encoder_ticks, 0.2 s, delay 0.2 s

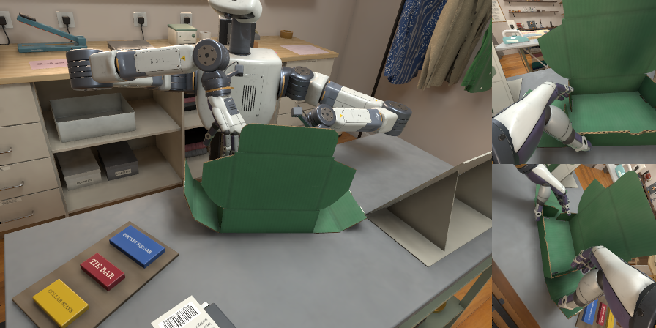R joints 108 34 -82 106 91 -85 23, 497 -75 155, -2 -27 -96, 67 71 -21, 67, tips 15 -2 125, 21 79 125, 4 82 125, -12 80 121, -27 82 109. L joints 76 60 -75 134 38 -69 109, 519 134 54, 29 -51 -81, -94 -33 -13, 96, tips 15 12 123, 25 -112 121, 4 -108 125, -12 -108 121, -28 -105 101. Torso joints 553. Base. Camera 1174 -130 562, -83 15 -54, 11 99 10
3278,2439,1119,3255,3088,1083,2307,67,15,-2,125,21,79,125,4,82,125,-12,80,121,-27,82,109,2913,2733,1191,3578,2480,1268,3293,96,15,12,123,25,-112,121,4,-108,125,-12,-108,121,-28,-105,101,553,0,0,2048

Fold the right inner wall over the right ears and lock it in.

3255,2586,1155,3340,3055,1172,2094,51,15,11,125,21,75,125,4,78,125,-12,80,121,-27,83,109,2906,2730,1188,3567,2491,1277,3294,92,14,9,123,3,-107,119,16,-103,126,-12,-108,121,-28,-105,101,554,0,0,2048
